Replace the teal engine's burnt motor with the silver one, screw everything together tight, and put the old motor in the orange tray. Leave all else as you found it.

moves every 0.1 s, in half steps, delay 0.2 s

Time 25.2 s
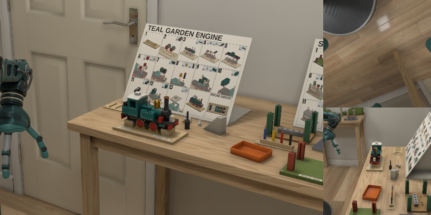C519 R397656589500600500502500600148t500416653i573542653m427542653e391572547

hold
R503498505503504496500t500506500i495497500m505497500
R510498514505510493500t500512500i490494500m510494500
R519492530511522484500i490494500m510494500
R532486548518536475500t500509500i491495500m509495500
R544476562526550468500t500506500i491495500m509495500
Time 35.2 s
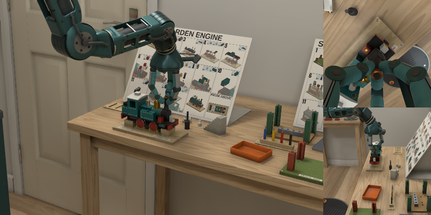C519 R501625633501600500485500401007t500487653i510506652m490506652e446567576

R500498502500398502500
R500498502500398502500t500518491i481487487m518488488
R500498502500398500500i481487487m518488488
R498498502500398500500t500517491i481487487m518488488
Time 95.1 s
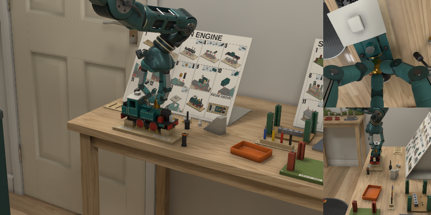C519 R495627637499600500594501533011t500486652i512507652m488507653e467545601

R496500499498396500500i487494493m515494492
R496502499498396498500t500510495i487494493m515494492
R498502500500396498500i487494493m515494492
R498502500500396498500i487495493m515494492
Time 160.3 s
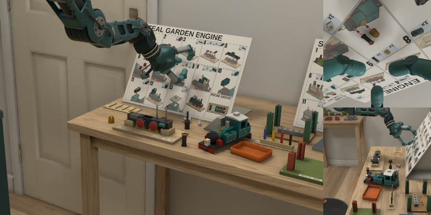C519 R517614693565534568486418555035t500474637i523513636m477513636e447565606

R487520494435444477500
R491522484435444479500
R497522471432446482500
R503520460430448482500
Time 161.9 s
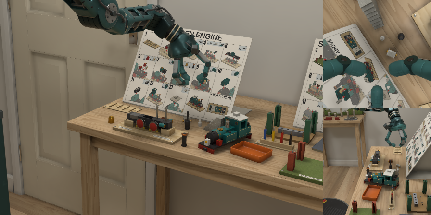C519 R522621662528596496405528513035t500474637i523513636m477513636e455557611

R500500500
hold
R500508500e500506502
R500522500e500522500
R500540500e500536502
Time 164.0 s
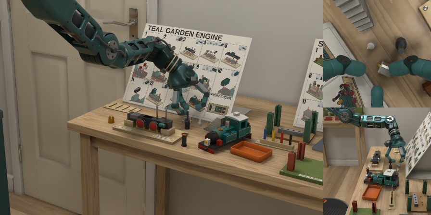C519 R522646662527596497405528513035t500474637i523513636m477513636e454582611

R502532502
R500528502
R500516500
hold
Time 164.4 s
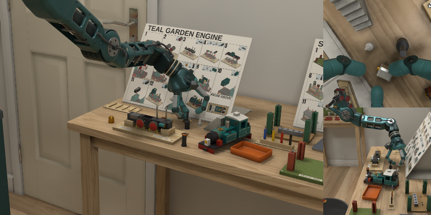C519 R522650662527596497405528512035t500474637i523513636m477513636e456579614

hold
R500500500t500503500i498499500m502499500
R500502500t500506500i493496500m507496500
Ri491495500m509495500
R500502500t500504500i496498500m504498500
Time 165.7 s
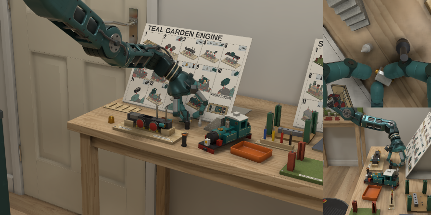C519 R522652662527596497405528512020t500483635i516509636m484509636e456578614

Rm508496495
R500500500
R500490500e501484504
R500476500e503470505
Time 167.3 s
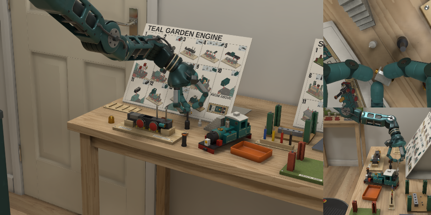C519 R522642662527596497405528512018t500485634i516509637m484509637e455576612

R498466502500500502500
R492484509505502505500
R486496522513506508500
R469502541526514517500
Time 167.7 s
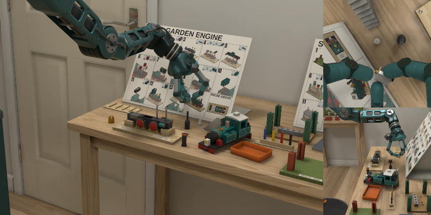C519 R521635663526597498404526513018t500485634i516509637m484509637e454577611

R453500561538522525500
R438496577549528533500
R431490586552532539500i493496495
R426478589551536543500
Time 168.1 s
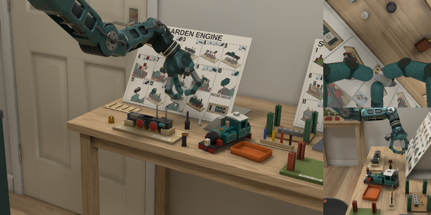C519 R512635675512597519405505530018t500485634i516509637m484509637e454576613

R426468589551538547500
R426460587548540551500
R429452581546542554500
R432444576541546560500
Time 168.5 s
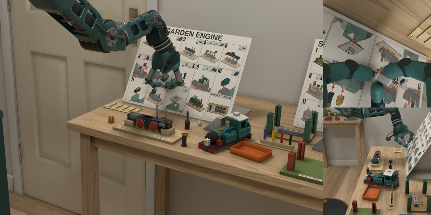C519 R496629694491585552421462548018t500485634i516509637m484509637e454573615

R438438569538548565500
R448436558531550566500
R458438546525552569500
R470444531519554570500
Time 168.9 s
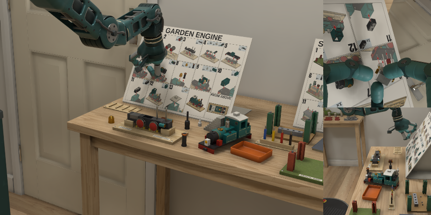C519 R483617709482561577465423553018t500485634i516509637m484509637e454571617

R483452519512554571500
R495464503502554571500
R506474489496554570500
R517490474490554569500
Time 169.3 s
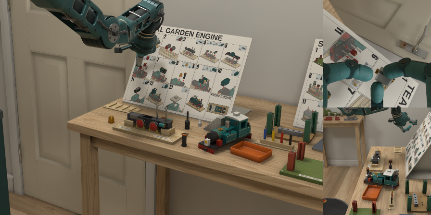C519 R478606714488547588527417548018t500485634i516509637m484509637e456571616

R523506461485554566500
R527518448477556565500
R529528434471556564500
R530538422467554563500
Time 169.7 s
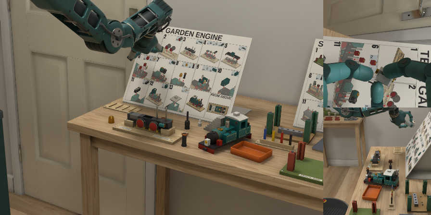C519 R483606706499554584577447535018t500485634i516509637m484509637e459575611

R529544412465552561500
R525550401462552558500
R518552395458552556500
R510550392456550553500
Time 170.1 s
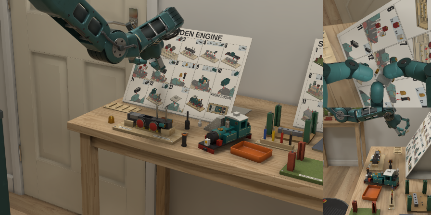C519 R489616688501573568599492508018t500485634i516509637m484509637e461580602

R505548389456548553500
R497544388458546554500
R489538389459544552500
R483530396459538548500
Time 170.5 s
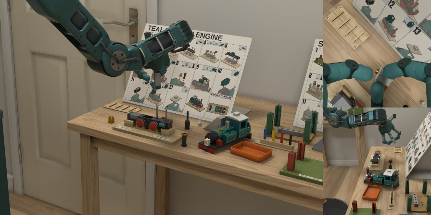C519 R490626665489589544592526471018t500485634i516509637m484509637e462586592

R481522411465534541500
R484514436475524530500
R486510461483514519500
R495512483490506509500
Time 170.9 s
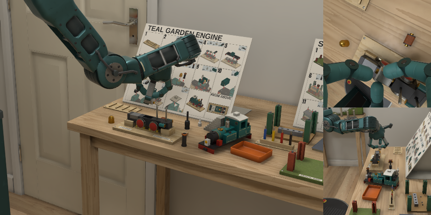C519 R486631646471592527572539443018t500485634i516509637m484509637e461590584

R497520493
R500522500
R500520500500500500500
hold
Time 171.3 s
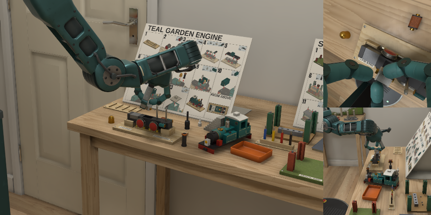C519 R485634644468592523569539439018t500485634i516509637m484509637e460591583

R500504500
hold
hold
R502510498502496500500
R502518498504494501500
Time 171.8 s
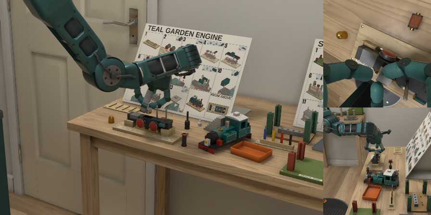C519 R485636644468592523569539439018t500485634i516509637m484509637e460591583

R502520498
R502516498
R502510498500500498500
R502504498
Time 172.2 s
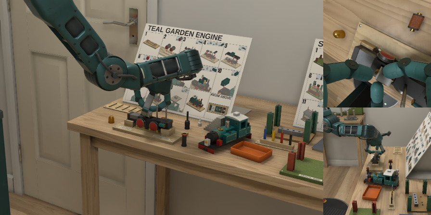C519 R486639643467591524570541442018t500485634i516509637m484509637e461590584

R503500496
R505500497
R502502498498500500500
R502502498496500497500
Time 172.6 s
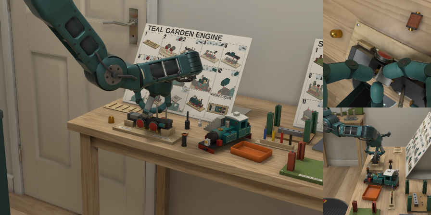C519 R486640643468591524571540442018t500485634i516509637m484509637e462590583

R500502500497500495500
R500502500497500495500
R500504500499500496500
R500504500499500496500
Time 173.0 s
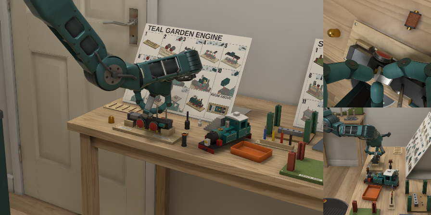C519 R486640643470593522572537441018t500485634i516509637m484509637e461590584

R500504500497500495500
R500504500
R500504500496500497500
R498504500497500495500
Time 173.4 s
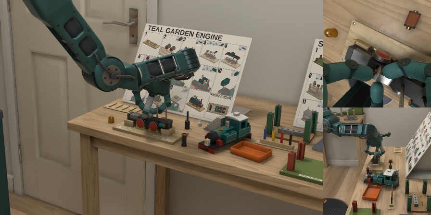C519 R486641643473594521573534440018t500485634i516509637m484509636e460591584

R498504502497500495500
R498504502499500496500
R498506502499500496500
R496506501498500498500
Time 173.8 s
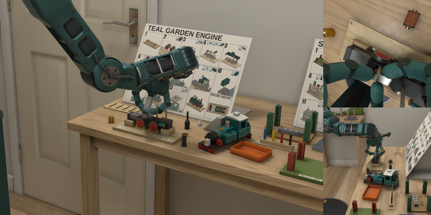C519 R486641643476595519574531440018t500485634i516509636m484509636e459591584

R498506502498500500500
R498504502
hold
R498502502500500500500
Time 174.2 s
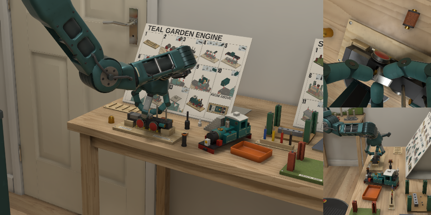C519 R486642643477596518574529439018t500485634i516509636m484509636e458592584

hold
Rt500498501i495497497m505497497
Rt500495502i500500499m500500499
Rt500493503i504502500m497502500
Rt500494502m496502500
Ri504503501m496502501
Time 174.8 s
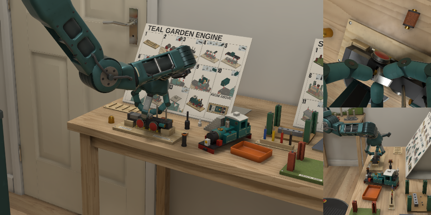C519 R486642643477596518574529439021t500482635i516509636m483510636e458592584

hold
hold
hold
hold
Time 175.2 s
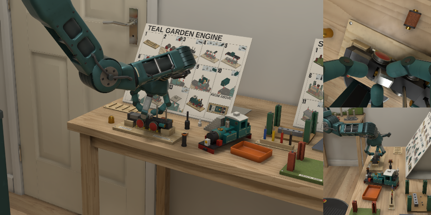C519 R486642643477596518574529439030t500477636i520512637m480512637e458592584

R500498500500498500500
R500498500498496498500
R500498500498496498500
R500498500498496498500
R500498500498496498500
R500498500498496498500
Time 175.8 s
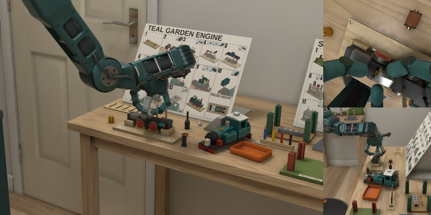C519 R486642643478596517576528441030t500477636i520512637m480512637e458592585

R500498500498496498500
R500498500498496498500
R500498500498496498500
R500496500
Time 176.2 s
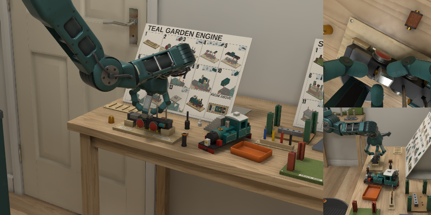C519 R486641643479597515578526443030t500477636i520512637m480512637e458591585

R500496500498496498500
hold
hold
R498500500500498500500
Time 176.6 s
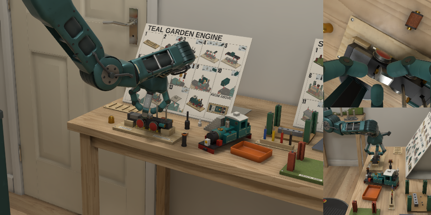C519 R486641643480597513580524445030t500477636i520512637m480512637e458591586

hold
R500500500
Rt500503500i497498500m503499500
Rt500506500i495497500m504497500
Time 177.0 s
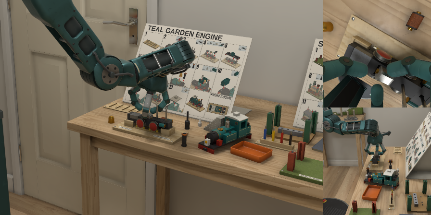C519 R485641643480597513580524446030t500477636i520512637m480512637e458591586

hold
Rt500504500i495497500m505497500
Rt500499500i498499499m502499499
Rt500501498i496498497m504498497
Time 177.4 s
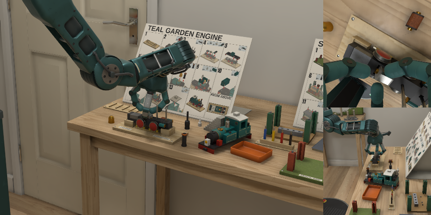C519 R486641643480597513580524446020t500482636i516509637m483510637e459591586

R500502500t500503497i493496495m507496495
Ri493496495
hold
hold
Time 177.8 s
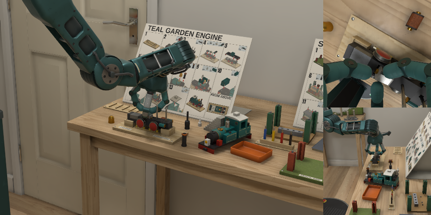C519 R486641643480597513580524446019t500484634i516509637m484509637e459591586

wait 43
R500502500
hold
hold
hold
hold
hold
R500502500498500498500
hold
R498500500498500498500
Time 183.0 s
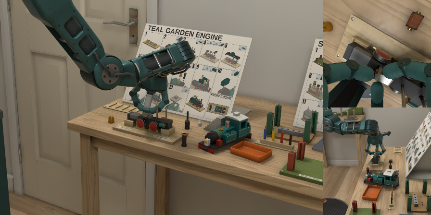C519 R486641643481597513581523445018t500486634i516509637m484509637e458591586

R498500500498498498500
R498500500498498498500
R500500500498500498500
R500500500498500498500
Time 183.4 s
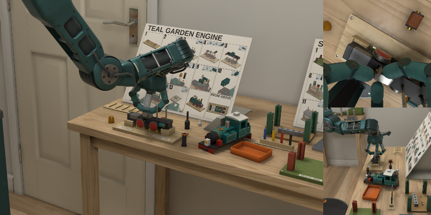C519 R486641643482598512581521446018t500486634i516509637m484509637e458591586

R500500500498500498500
R498500500498498498500
R498498500498498498500
R500498500498500498500
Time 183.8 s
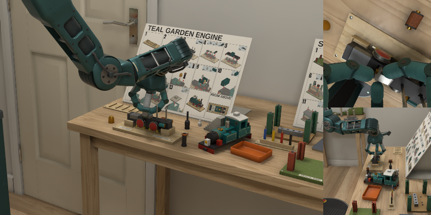C519 R485641643484598510582519446018t500486634i516509637m484509637e457591587

R500498500498500498500
R500500500499500496500
R498500502497498495500
hold
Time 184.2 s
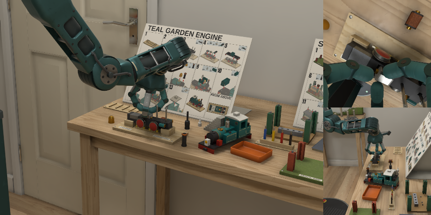C519 R485641643486599509583517446018t500486634i516509637m484510637e457591587

R500498500498500498500
R500498500498500498500
hold
R500500500498498498500
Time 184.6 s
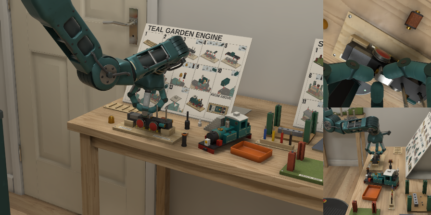C519 R485641643488599507583514446018t500486634i516509637m484510637e456592587

R500500500
R500500500499500496500
R498498500
R498498500498500498500
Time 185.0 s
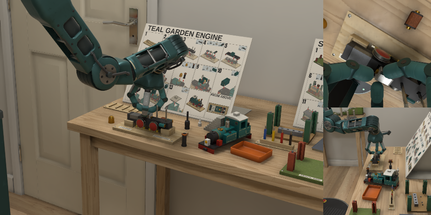C519 R485641643490599506584512447018t500486634i516509637m484510637e456592587

hold
hold
hold
hold
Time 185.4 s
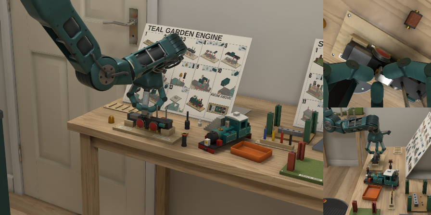C519 R485641643491599506584511447018t500486634i516509637m484510637e456592587

R502500500
R502500500500500502500
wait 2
R500500498
R500500498500500502500
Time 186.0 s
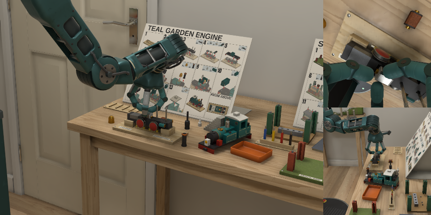C519 R485641643490599506584512447018t500486634i516509637m484510637e456591588

hold
R502500500
hold
R502500498500500502500
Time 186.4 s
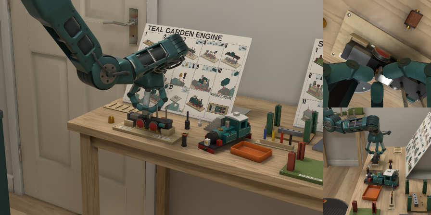C519 R485641643489599505584512447018t500486634i516509637m484509637e456591588

hold
hold
R500502500498502498500
hold
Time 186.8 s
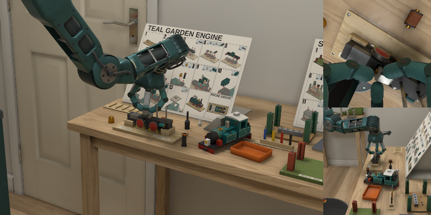C519 R486641643488599505584513447018t500486634i516509637m484509637e457591588

R500502500498500498500
R500502500498500498500
R500502500498500498500i493496495
R500504500498500498500
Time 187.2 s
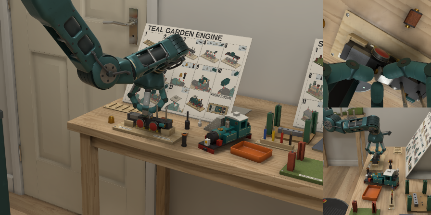C519 R486641643489599504583511446018t500486634i516509637m484510637e456591588

R500504500498500498500
R500504500499500496500
R500502500497500495500
R500504500
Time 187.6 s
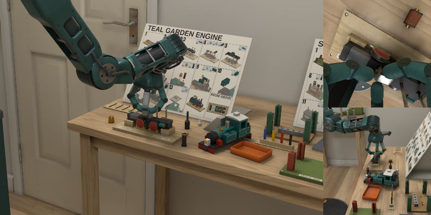C519 R486642643491600503584509446018t500486633i516509636m483510637e456591588

R500504500496500497500
R500504500499500496500
R500504500499500496500
R500504500499500496500
